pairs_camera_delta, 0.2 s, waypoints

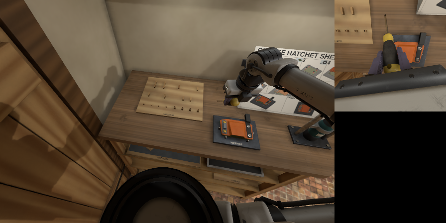R 258 -39 611, 0 42 91, 100 -6 3, 33. Base. Camera 627, 0 -61 -79

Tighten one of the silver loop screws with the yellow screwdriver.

position x=+51 y=+13 z=-76 rotation rx=-34.0 ry=-1.2 rz=-9.3 grip=-10 | base forward=+0 left=+0 turn_left=+0.0
